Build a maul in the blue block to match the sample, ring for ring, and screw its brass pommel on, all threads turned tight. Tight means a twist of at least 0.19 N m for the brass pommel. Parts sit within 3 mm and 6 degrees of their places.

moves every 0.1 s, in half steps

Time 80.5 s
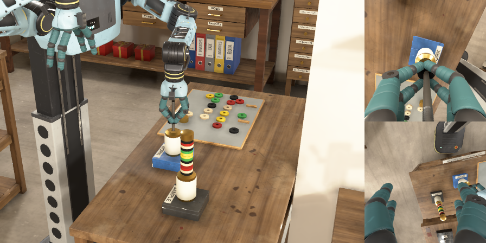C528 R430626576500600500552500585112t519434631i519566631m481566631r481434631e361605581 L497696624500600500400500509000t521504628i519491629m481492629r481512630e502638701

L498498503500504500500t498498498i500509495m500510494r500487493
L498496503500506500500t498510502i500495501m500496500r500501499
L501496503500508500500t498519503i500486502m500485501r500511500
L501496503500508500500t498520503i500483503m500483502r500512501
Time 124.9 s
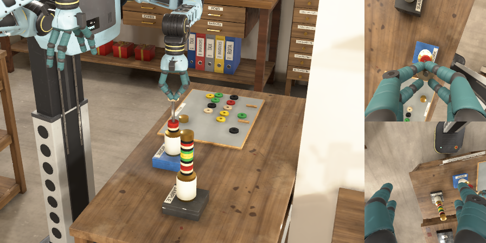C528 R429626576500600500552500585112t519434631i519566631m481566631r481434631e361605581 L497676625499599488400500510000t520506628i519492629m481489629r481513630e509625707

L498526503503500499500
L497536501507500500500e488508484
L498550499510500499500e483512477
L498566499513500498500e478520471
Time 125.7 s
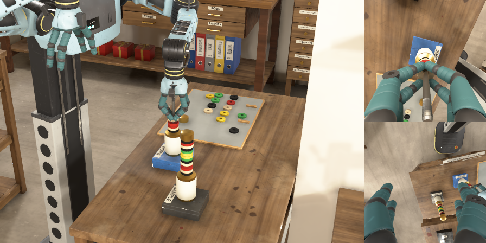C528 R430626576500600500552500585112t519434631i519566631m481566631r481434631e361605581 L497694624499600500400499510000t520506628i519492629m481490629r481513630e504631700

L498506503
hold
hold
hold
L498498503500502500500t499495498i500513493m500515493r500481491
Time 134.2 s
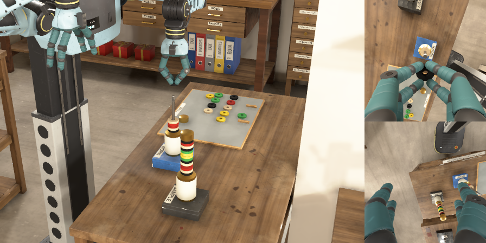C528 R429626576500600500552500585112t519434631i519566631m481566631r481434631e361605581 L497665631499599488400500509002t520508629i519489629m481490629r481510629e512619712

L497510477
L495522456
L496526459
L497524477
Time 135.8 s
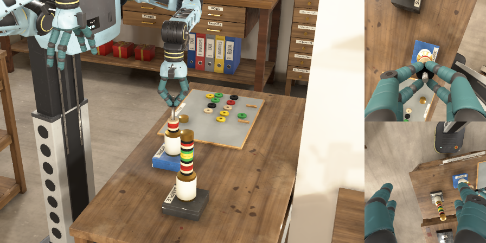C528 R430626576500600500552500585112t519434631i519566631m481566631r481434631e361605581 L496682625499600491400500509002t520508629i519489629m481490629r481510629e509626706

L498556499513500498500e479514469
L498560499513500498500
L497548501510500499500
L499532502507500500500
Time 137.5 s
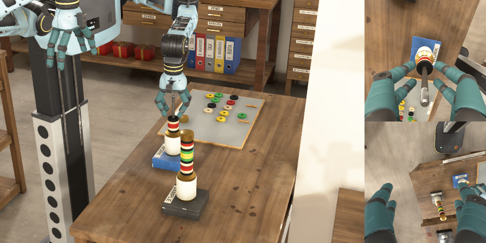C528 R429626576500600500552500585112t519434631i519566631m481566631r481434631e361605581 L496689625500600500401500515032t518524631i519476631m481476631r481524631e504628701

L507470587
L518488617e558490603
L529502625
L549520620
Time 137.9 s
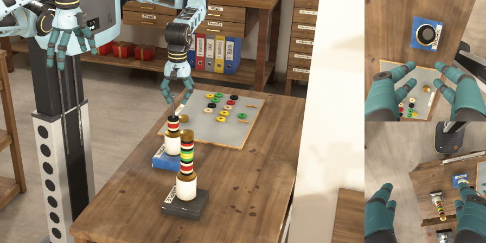C528 R430626576500600500552500585112t519434631i519566631m481566631r481434631e361605581 L500687644500600499401501515032t518524631i519476631m481476631r481524631e514626717

L564534609502500501500
L578544598
L585548588
L586550587e505508575
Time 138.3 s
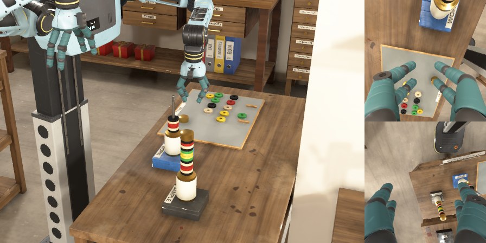C528 R429626576500600500552499585112t519434631i519566631m481566631r481434631e361605581 L514694660500600499401500515032t518524631i519476631m481476631r481524631e519629735

L589550586
L589550586
L587550585
L587550585501502498500
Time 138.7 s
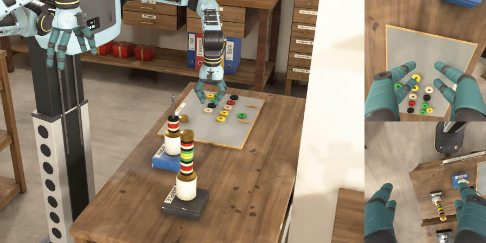C528 R430626576500600500552500586112t519434631i519566631m481566631r481434631e361605581 L530704675499600500401499515032t518524631i519476631m481476631r481524631e519631747

L587550585
L588550583
L588550583e493508528
L587550582
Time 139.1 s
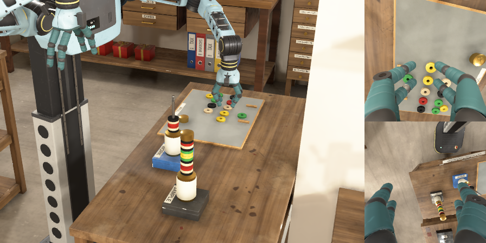C528 R430626576500600500552500586112t519434631i519566631m481566631r481434631e361605581 L546713689499600500401499516032t518524631i519476631m481476631r481524631e517633755

L585550581
L577556574
L565560563
L544560544
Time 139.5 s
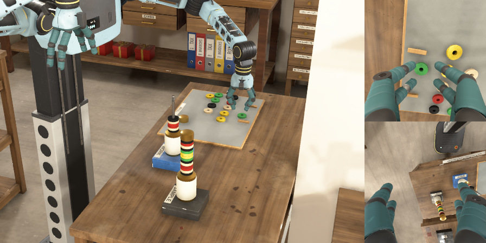C528 R430626576500600500552500586112t519434631i519566631m481566631r481434631e361605581 L560723701499600500401499516032t518524631i519476631m481476631r481524631e516637756

L524554523
L508536509
hold
hold
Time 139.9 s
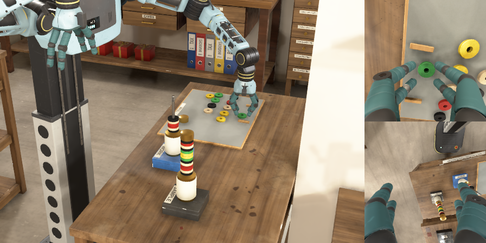C528 R430626576500600500552500585112t519434631i519566631m481566631r481434631e361605581 L563729703500600500401500516032t518524631i519476631m481476631r481524631e516640753

hold
hold
L496512502t500495500i500505500m500505500r500496500
L494524503
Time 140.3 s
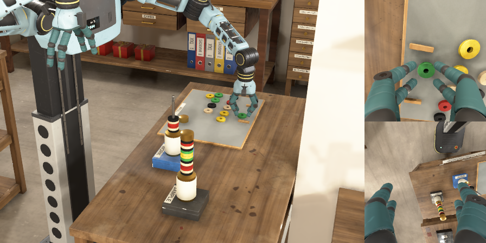C528 R430626576500600500552500585112t519434631i519566631m481566631r481434631e361605581 L562730703500600500401500516027t518521631i519478631m481478631r481522631e516640753

L494522503t500495500i500505500r500496500
Lt500495500i500505500m500505500r500496500
Lt500495500i500505500m500505500r500496500
Lt500495500i500505500r500496500
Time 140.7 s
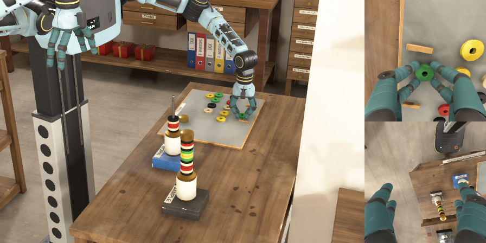C528 R430626576500600500552500585112t519434631i519566631m481566631r481434631e361605581 L562732703500600500401500516018t518516631i519482631m481483631r481518631e515642753

Lt500495500i500505500m500505500r500496500
Lt500500499i500501500m500499500r500496500
Lt500501500r500496501
Lt500495499i500507498m500506498r500496499
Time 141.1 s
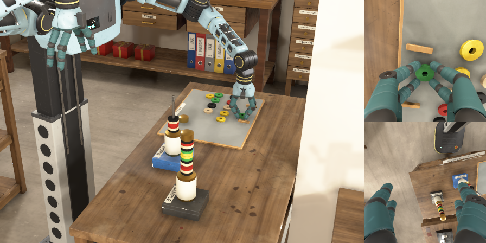C528 R429626576500600500552500585112t519434631i519566631m481566631r481434631e361605581 L562732703500600500401500516015t518516631i519484631m481483631r481515631e515642753

Lt500488496i500515494m500516494r500488495
Lt500483493i500523489m500524489r500480490
Lt500484493i500524488m500524489r500478489
L499500502t500490495i500516492m500517492r500484492
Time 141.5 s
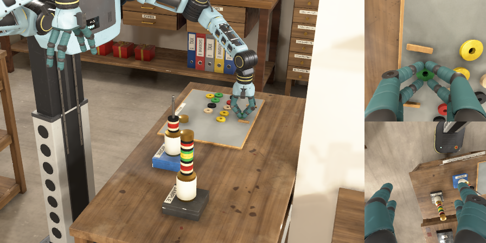C528 R429626576500600500552500585112t519434631i519566631m481566631r481434631e361605581 L562732703500600500401500516000t520507629i519491629m481489629r481512630e515642753

L496484500i500517491m500518491r500482491
L492462493t499491495i500518490m500519490r500481490
L476436477497500501500m500519490e507466520
L458422460497498501500e509460517
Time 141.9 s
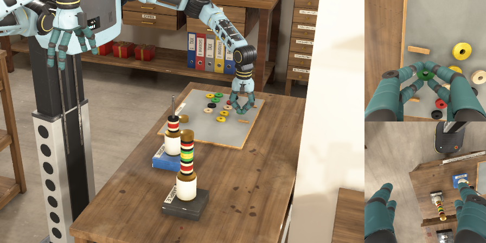C528 R430626576500600500552500585112t519434631i519566631m481566631r481434631e361605581 L561726702500600500401500516000t520506628i519491629m481490629r481512630e516639755

L440418440496498500500
L432422429496498502500
L427426423496498502500
L428428421496498502500
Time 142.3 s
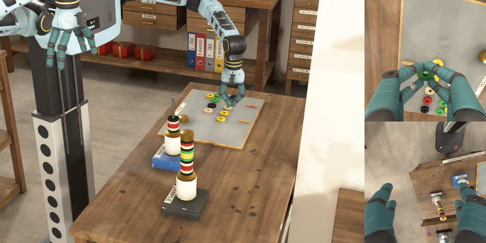C528 R429626576500600500552500585112t519434631i519566631m481566631r481434631e361605581 L549713690500600498401501515000t521506628i519491629m481490629r481512630e517633756

L427426423495498501500
L425428422496498502500
L425426422496496502500e511476458
L425428422496496502500
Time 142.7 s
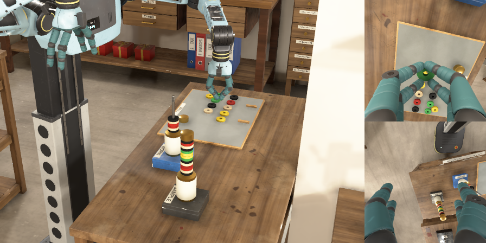C528 R430626576500600500552500585112t519434631i519566631m481566631r481434631e361605581 L535698674500600495401501513000t521506628i519491629m481490629r481512630e518630752

L427428423495498501500
L427428423495498501500
L426428425495498501500
L426428425
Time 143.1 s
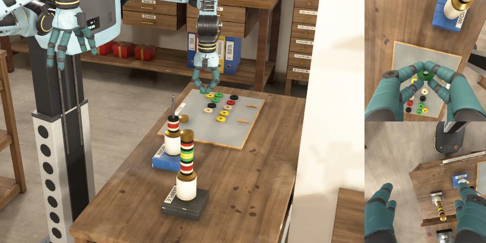C528 R430626576500600500552500585112t519434631i519566631m481566631r481434631e361605581 L522686661500600492401501512000t521506628i519491629m481490629r481512630e519626743

L427428426496498502500e499470430
L427428426496498502500
L427428426495498501500
L427432426495498501500
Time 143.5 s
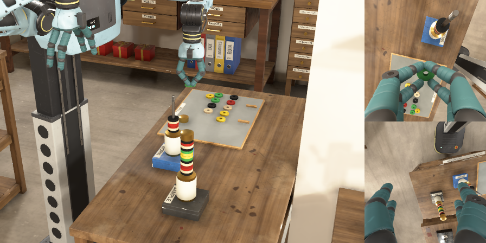C528 R429626576500600500552500585112t519434631i519566631m481566631r481434631e361605581 L509673647499599490401500510000t521506628i519491629m481490629r481512630e519621730

L433442424495498501500
L441456427
L455474437
L469486454
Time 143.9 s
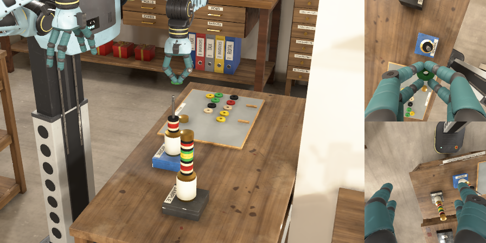C528 R429626576500600500552500585112t519434631i519566631m481566631r481434631e361605581 L499666635499599489400500509000t521506628i519491629m481490629r481512630e514618716

L481494473
L489496487
hold
L497498501
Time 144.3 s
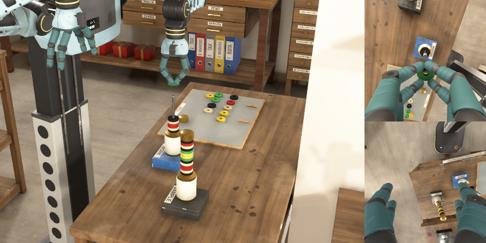C528 R430626576500600500552500585112t519434631i519566631m481566631r481434631e361605581 L497666631499599488400500509000t521506628i519491629m481490629r481512630e513617712

hold
hold
hold
L499510478
L498520455e477504457
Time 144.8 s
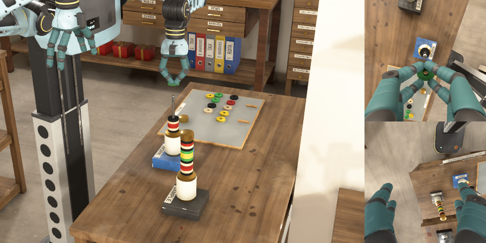C528 R429626576500600500552500585112t519434631i519566631m481566631r481434631e361605581 L497666630499599488400500510000t521506628i519491629m481490629r481512630e512618711

L499526458e476506461
L499524478
L499522497
L500516504
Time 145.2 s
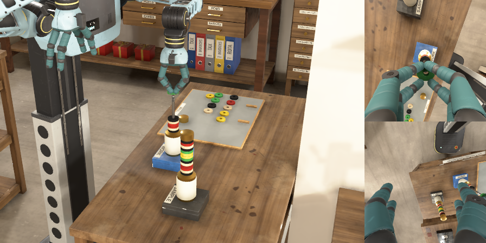C528 R429626576500600500552500585112t519434631i519566631m481566631r481434631e362605581 L496670624499599489400500510000t521506628i519491629m481490629r481512630e509619706

L500516507
L499518506
L499520506
L499522506
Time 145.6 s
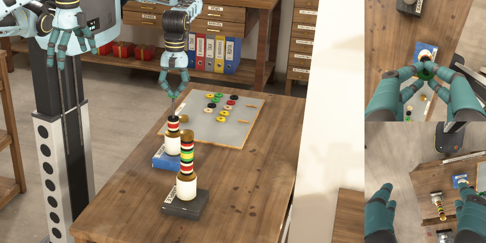C528 R430626576500600500552500585112t519434631i519566631m481566631r481434631e361605581 L497673625499599488400500510000t521506628i519491629m481490629r481512630e509621707

L499522506
L499522506
L498524503
L499526502504500500500
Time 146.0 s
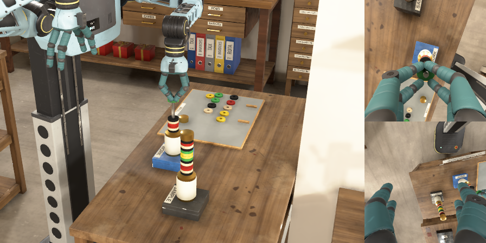C528 R430626576500600500552500585112t519434631i519566631m481566631r481434631e361605581 L497678625499599488400500510000t521506628i519491629m481490629r481512630e510623707

L497536501510500499500
L498548499513500498500
L497554498513500498500
L498550499513500498500
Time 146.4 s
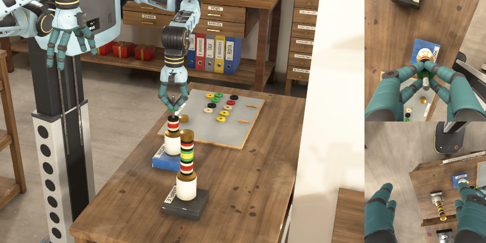C528 R429626576500600500552500585112t519434631i519566631m481566631r481434631e361605581 L497686624499600495400500509000t521506628i519491629m481490629r481512630e507626703

L497536501510500499500
L499524502
hold
hold
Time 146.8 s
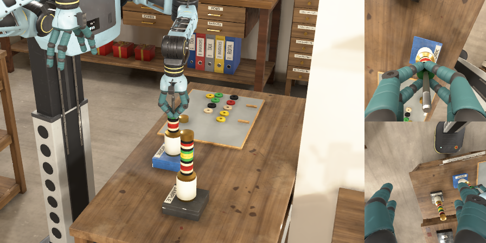C528 R430626576500600500552500586112t519434631i519566631m481566631r481434631e362605581 L497691624500600500400500509000t521506628i519491629m481490629r481512630e504628700

L498500503500500500500
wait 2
L498498503500502500500i500517491m500518491
L498498503500504500500t498498499i500510495m500511495r500487494e498490496
L498496503500506500500t498509502i500496500m500497500r500501499e498490496
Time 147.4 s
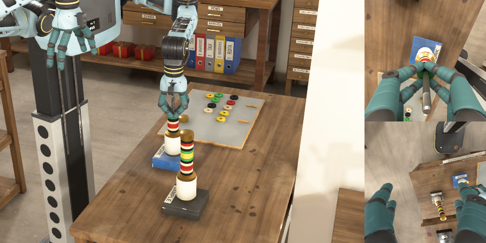C528 R430626576500600500552500585112t519434631i519566631m481566631r481434631e361605581 L496691624500600500401500510000t521506628i519491629m481490629r481512630e504628700

L501496503500506500500t498517503i500486502m500487502r500510501e497496498
L499496502500506500500t499518503i500484502m500485502r500512501e497500498
L500494504500506500500t499512502i500487502
L500476507t500504501i500494501m500494501
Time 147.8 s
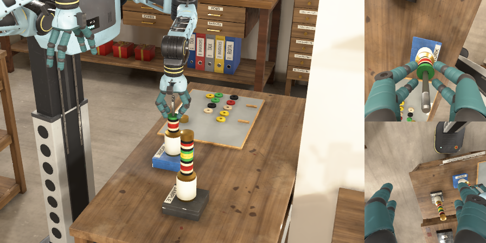C528 R429626576500600500552500586112t519434631i519566631m481566631r481434631e361605581 L496691624500600500401500514030t519523631i519478631m481478631r481522631e504627700

L502458517m500498500
L503456555r500501500
L507472596
L518492626e560492608
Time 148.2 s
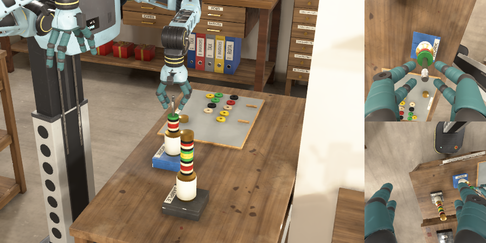C528 R429626576500600501552499586112t519434631i519566631m481566631r481434631e361605581 L497685631500600500401500515032t519524631i519476631m481476631r481524631e510624707

L532512634500500500500e552498615
L547534626
L559550615
L567562603
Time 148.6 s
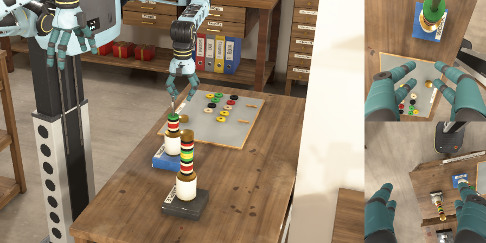C528 R430625576500600500552500585112t519434631i519566631m481566631r481434631e361605581 L503688651501600499401501515032t519524631i519476631m481476631r481524631e518625728

L571568596
L574570596e502518584
L574570596e497516577
L576568597501502498500e494514570
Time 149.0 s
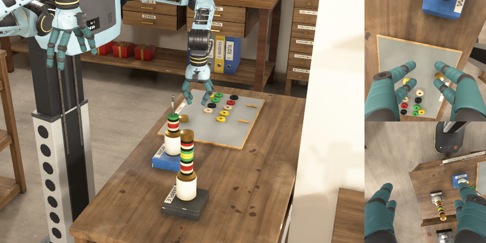C528 R430626576500600500552500585112t519434631i519566631m481566631r481434631e361605581 L518701669500600500401500515032t519524631i519476631m481476631r481524631e519629744

L574568596e491516568
L575568594e488516560
L573570593500500500500
L567574585
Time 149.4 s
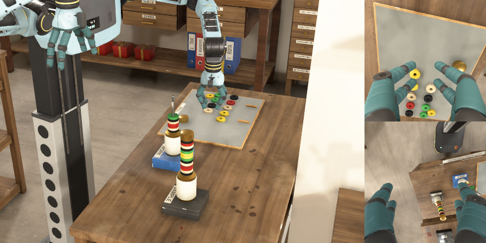C528 R430626576500600500552500586112t519434631i519566631m481566631r481434631e361605581 L532714685500600500401500516032t519524631i519476631m481476631r481524631e517632756

L556576571
L538570550
L520560530
L506538513
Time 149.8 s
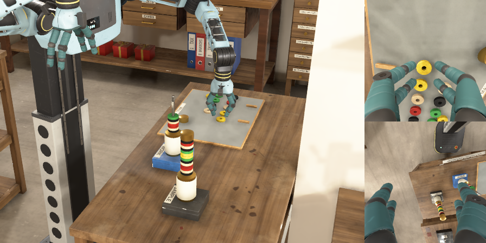C528 R430626576500600500552500585112t519434631i519566631m481566631r481434631e361605581 L540725695499600500401499516032t519524631i519476631m481476631r481524631e516637758

hold
hold
hold
hold
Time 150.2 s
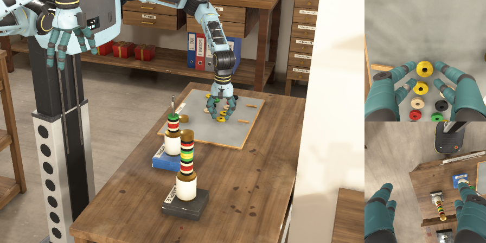C528 R430626576500600500552500585112t519434631i519566631m481566631r481434631e361605581 L540729696500600500401500516032t519524631i519476631m481476631r481524631e515638758

L500512500t500494500i500505500m500505500r500496500
L500524500
L498524499t500494499i500505500m500505500r500496500
Lt500494499i500505500m500505500r500496500
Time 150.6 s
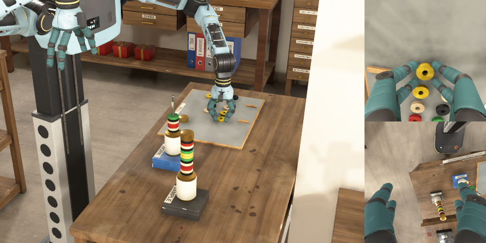C528 R430626576500600500552500585112t519434631i519566631m481566631r481434631e361605581 L541732696500600500401500516023t519519631i519479631m481479631r481521631e515639757

Lt500494500i500505500m500505500r500496500
Li500505500m500505500r500496500
Li500505500m500505500r500496500
Lt500501500i500501500m500499500r500496501
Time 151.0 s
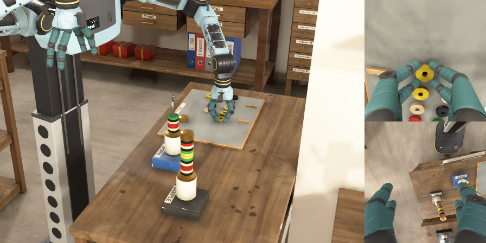C528 R429626576500600500552500585112t519434631i519566631m481566631r481434631e361605581 L540732695500600500401500516013t519514631i519484631m481483631r481517631e515639757

Lt500499499i500501499m500501499r500501500
Lt500492497i500510496m500510496r500492497
Lt500486495i500519492m500520492r500483493
Lt500484493i500524489m500525489r500477489
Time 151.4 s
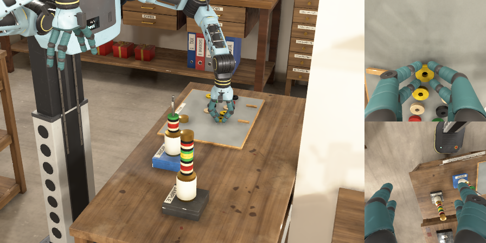C528 R430626576500600500552500585112t519434631i519566631m481566631r481434631e361605581 L540732695500600500401500516004t519510630i519489630m481485630r481515630e515639757

Lr500479490
L498500503i500516492m500519491
L497480501i500517491m500520490r500480490
L492456493i500518491m500521490e505476507
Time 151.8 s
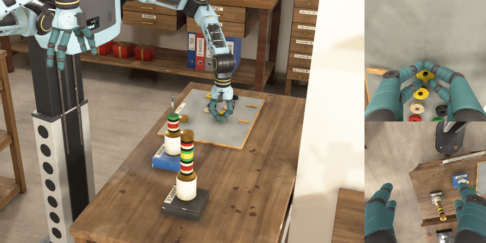C528 R429626576500600500552500585112t519434631i519566631m481566631r481434631e361605581 L540732695500600500401500516000t520505628i519492629m481489630r481513630e515639757

L479428472498500499500t498491496m500520490
L465412452497498501500
L451406433495498501500
L443406423495498501500
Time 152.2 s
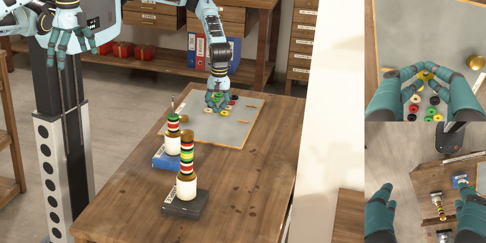C528 R430626576500600500552500585112t519434631i519566631m481566631r481434631e361605581 L535717688500600498401500515000t520505628i519493629m481489630r481513630e517633757

L439408417495498501500
L439410417496496502500e514470452
L441410418496496502500
L439410417495496501500
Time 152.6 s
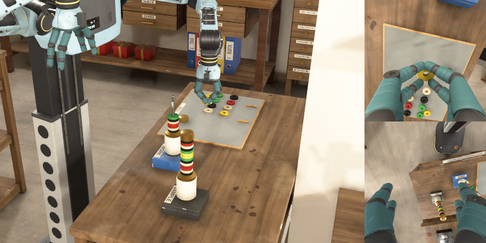C528 R430626576500600500552500585112t519434631i519566631m481566631r481434631e361605581 L526703675500600496401500514000t520505628i519493629m481489630r481513630e519629750

L439410417495498501500
L439410417495498501500
L438412418495498501500
L438412418495498501500e497466429
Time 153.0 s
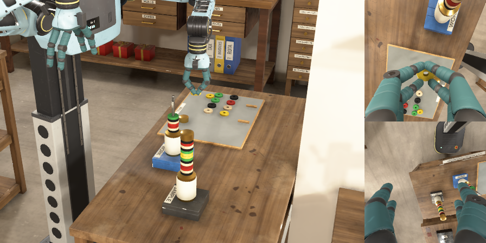C528 R430626576500600500552500585112t519434631i519566631m481566631r481434631e361605581 L515687660500600493401500512000t520505628i519493629m481489630r481513630e519624738

L440412419495496501500e493462424
L441414418495496501500
L444424417495498501500
L447440419495498501500
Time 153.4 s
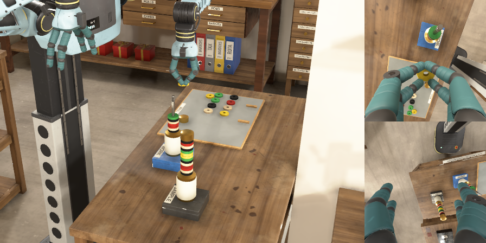C528 R429626576500600500552500585112t519434631i519566631m481566631r481434631e361605581 L503671643499599490400500510000t520505628i519493629m481489630r481513630e517618724

L458462432
L472480449
L484492468
L491496483
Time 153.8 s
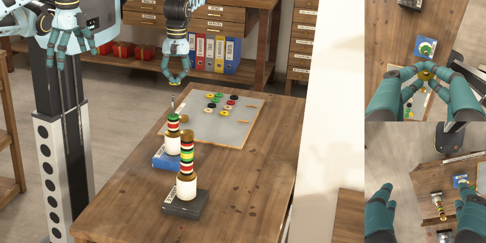C528 R429626576500600500552500585112t519434631i519566631m481566631r481434631e361605581 L497666632499599489400500509000t520505628i519493629m481489630r481513630e513616713

hold
L497498501
hold
hold
